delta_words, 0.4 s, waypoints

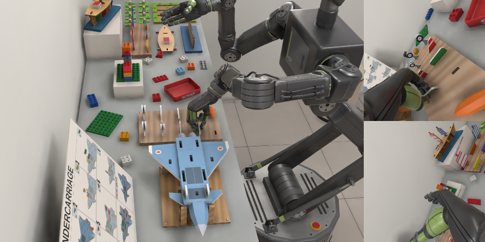R -17 737 1482, -60 -2 -80, -74 40 54, 96, tips 15 -12 123, 21 106 124, 4 106 125, -13 107 122, -28 104 102. L 76 1041 1193, 3 94 -34, 99 1 10, 4, tips 15 -35 124, 25 -54 126, 6 -55 125, -10 -40 66, -21 -39 60. Base. Camera 1081, 1 65 76, 100 -2 0

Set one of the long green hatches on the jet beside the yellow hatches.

R right 0 tipaway 0 L right 1 up 13 close 4t501489496i498507498m500504498r500500497l500500498 B500499500
